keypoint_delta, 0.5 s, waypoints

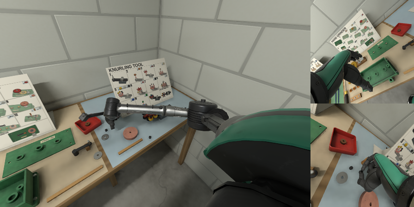R -210 485 428, 0 100 -1, -44 1 90, 1, tips 18 34 107, 19 56 108, 7 44 65, -10 42 57, -21 41 52. L -458 267 74, 0 100 0, 61 0 -79, 96, tips 15 12 123, 21 -106 124, 4 -106 125, -13 -107 122, -28 -104 102. Base. Head -38 34. Camera 1369, 3 61 79, 100 -4 0

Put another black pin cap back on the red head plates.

R547421520499501504503501496t500504499i501496498m500499501r499500500l500499501 L500500500 B500500500 E501500
